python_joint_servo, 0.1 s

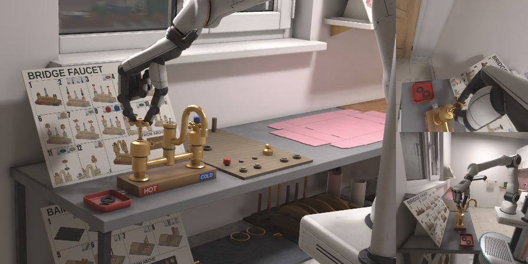R joints -36 12 99 15 44 -55, 514 434 183, -1 1 -100, 46 89 0, 6, tips 22 47 176, 22 85 178, 10 64 89, -15 61 80, -31 59 73. Torso joints 407. Base. Camera -927 921 559, 88 -39 -26, -39 -92 4
arm.servo_j([-0.633, 0.217, 1.719, 0.267, 0.771, -0.953])
arm.gripper.move(0.006)
arm.move_thumb(0.022, 0.047, 0.176)
arm.move_index(0.022, 0.085, 0.178)
arm.move_middle(0.010, 0.064, 0.089)
arm.move_ring(-0.015, 0.061, 0.080)
arm.move_little(-0.031, 0.059, 0.073)
torso.move(0.407)
base.move(0.000, 0.000, 0.000)

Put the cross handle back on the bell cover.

arm.servo_j([-0.633, 0.215, 1.729, 0.274, 0.762, -0.957])
arm.gripper.move(0.000)
arm.move_thumb(0.023, 0.056, 0.174)
arm.move_index(0.023, 0.075, 0.175)
arm.move_middle(0.009, 0.064, 0.090)
arm.move_ring(-0.015, 0.061, 0.079)
arm.move_little(-0.030, 0.059, 0.073)
